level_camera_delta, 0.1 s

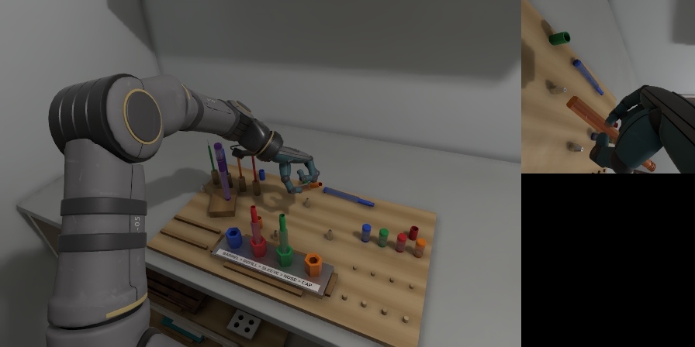R 58 455 543, 25 84 -47, 89 0 46, 4, tips 15 26 90, 15 49 91, 5 37 54. Base. Camera 1354, -5 59 81, 100 9 0

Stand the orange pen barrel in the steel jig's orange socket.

R500487453471526488496t501505498i501497499m500500500 B500500500
